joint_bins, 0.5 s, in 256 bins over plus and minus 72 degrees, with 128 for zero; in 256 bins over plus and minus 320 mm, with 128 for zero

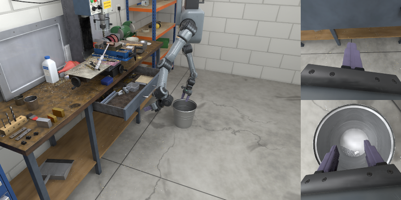R joints -12 8 -99 33 34 -13 -129, -27 -99 335, 31 21 -93, 57 -82 0, 61. L joints 38 20 98 56 70 -102 -17, 373 611 669, 78 -28 -56, -47 -86 -21, 0. Torso joints 422. Base. Camera 313 2074 1639, 1 -86 -52, -100 -2 0

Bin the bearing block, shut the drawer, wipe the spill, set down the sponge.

128 127 128 125 128 129 129 165 128 128 129 128 128 129 128 0 138 128 128 128
